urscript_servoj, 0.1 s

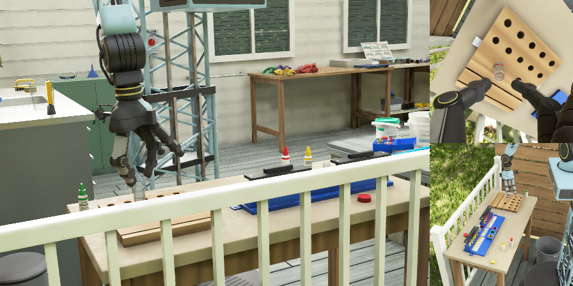R joints 71 72 20 96 -46 26 -125, 417 -509 126, -3 8 -100, -27 96 8, 36, tips 0 -31 176, 30 125 157, 0 29 178, -30 125 157. Torso joints 879. Camera 1372 -1141 432, -72 66 -21, 68 73 -5
servoj([1.2375, 1.2521, 0.3449, 1.6720, -0.8058, 0.4476, -2.1899])
rq_move(194)
set_thumb([0.000, -0.031, 0.176])
set_index([0.030, 0.125, 0.157])
set_middle([0.000, 0.029, 0.178])
set_ring([-0.030, 0.125, 0.157])
set_torso([0.879])

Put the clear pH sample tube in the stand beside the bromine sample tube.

servoj([1.2230, 1.2914, 0.3212, 1.6460, -0.8209, 0.4115, -2.1776])
set_middle([0.000, 0.029, 0.179])
